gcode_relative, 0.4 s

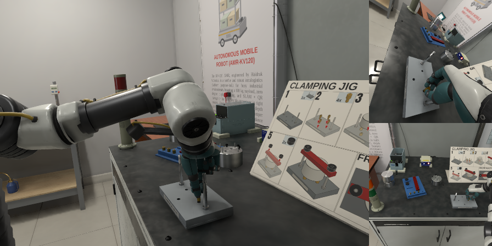R 527 -534 33, 8 1 -100, 68 73 6, 2, tips 15 38 124, 24 56 126, 6 55 124, -10 43 56, -22 41 51. Base. Camera 218 -944 282, 56 81 -19, 81 -58 -6

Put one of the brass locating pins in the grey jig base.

G91 G1 X0.1 Y-0.2 Z-8.1 A0.0 B0.0 C0.0 S0.0
